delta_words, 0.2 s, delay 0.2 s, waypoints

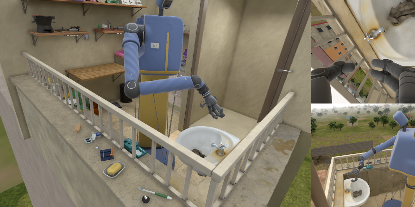R 495 645 1153, 55 73 -41, -4 52 86, 38, tips 0 -31 159, 15 30 160, -15 30 160. Base. Camera 1693, 2 43 90, 100 -5 0

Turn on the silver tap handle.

R right 15 down 46 near 23 tipaway 12 cw 13 tipright 4 open 1t500500500i500500500m500500500 B500500501
